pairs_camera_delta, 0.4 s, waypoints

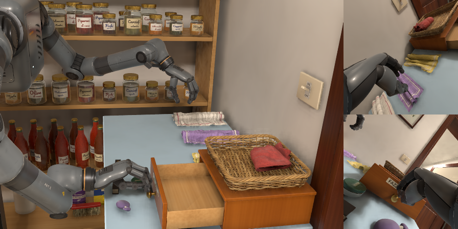R -84 201 1031, 72 58 38, 67 -73 -14, 0, tips 18 49 117, 25 61 124, 6 64 124, -14 58 121. L 46 -57 1394, 9 95 31, -95 -1 31, 32, tips 17 -22 123, 26 -71 125, 6 -71 124, -15 -71 121. Base. Camera 630, 4 -93 -36

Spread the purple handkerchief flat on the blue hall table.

R: position x=-4 y=-37 z=-8 rotation rx=-1.2 ry=-1.8 rz=+4.8 grip=+23 thumb thumb_x=-2 thumb_y=-21 thumb_z=+6 index index_x=+0 index_y=+6 index_z=+0 middle middle_x=+0 middle_y=+3 middle_z=+0 ring ring_x=+0 ring_y=+10 ring_z=+0 | L: position x=-3 y=+1 z=+8 rotation rx=+0.1 ry=-1.1 rz=-0.4 grip=-1 thumb thumb_x=+0 thumb_y=-1 thumb_z=+0 index index_x=+0 index_y=+1 index_z=+0 middle middle_x=+0 middle_y=-1 middle_z=+0 ring ring_x=+0 ring_y=-1 ring_z=+0 | base forward=+0 left=+0 turn_left=+0.0
